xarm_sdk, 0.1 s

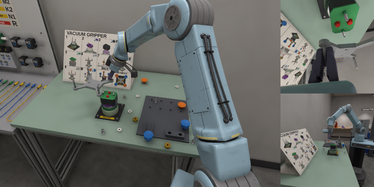R 594 -309 180, 41 13 -90, -32 95 -1, 7. Base. Camera 149 261 651, 35 -70 -62, -89 -46 2
arm.set_servo_cartesian([593.6, -308.7, 179.6, -179.5, 25.4, -160.9])
arm.set_gripper_position(86)
base.move(0.0, 0.0, 0.0)

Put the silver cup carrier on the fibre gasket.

arm.set_servo_cartesian([552.3, -326.7, 188.6, -180.0, 25.9, -153.1])
arm.set_gripper_position(0)
